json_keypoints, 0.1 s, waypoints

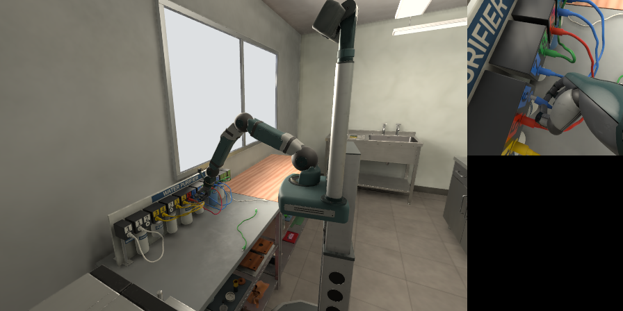R 695 -73 166, 63 46 -63, -15 -72 -68, 0, tips 19 36 106, 19 58 107, 6 44 63. Base. Camera -6 1002 768, 37 -90 -25, -93 -37 -4
{"arm": {"points": [619.3, -128.6, 241.3, 696.0, -66.0, 172.8, 693.0, -80.4, 159.1], "thumb": [18.6, 36.2, 106.0], "index": [18.8, 58.2, 107.4], "middle": [6.4, 44.4, 63.0]}, "base": [0.0, 0.0, 0.000]}

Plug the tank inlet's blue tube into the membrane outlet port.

{"arm": {"points": [621.4, -128.6, 241.4, 698.0, -65.9, 172.8, 695.0, -80.4, 159.3], "thumb": [19.9, 55.8, 93.2], "index": [22.2, 39.2, 95.1], "middle": [6.4, 44.5, 63.0]}, "base": [0.1, 0.0, 0.001]}
